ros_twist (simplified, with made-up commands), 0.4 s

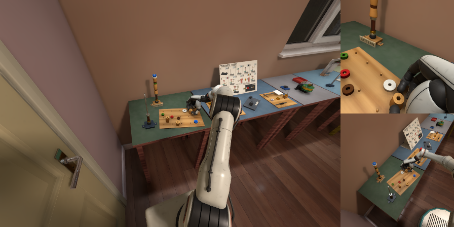R 725 -299 22, -5 37 -93, 99 12 -1, 18, tips 25 39 155, 24 95 156, 9 61 105, -14 57 94, -30 56 85. Camera 21 126 738, 70 -25 -67, -34 -94 0

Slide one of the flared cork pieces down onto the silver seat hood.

twist: {linear: {x: 0.000, y: -0.001, z: -0.006}, angular: {x: 0.00, y: 0.00, z: 0.00}}
gripper: {position: 0.016}
thumb: {thumb_x: 0.000, thumb_y: 0.005, thumb_z: 0.000}
index: {index_x: 0.000, index_y: -0.003, index_z: -0.001}
middle: {middle_x: 0.000, middle_y: 0.000, middle_z: 0.000}
ring: {ring_x: 0.000, ring_y: 0.000, ring_z: 0.000}
little: {little_x: 0.000, little_y: 0.000, little_z: 0.000}
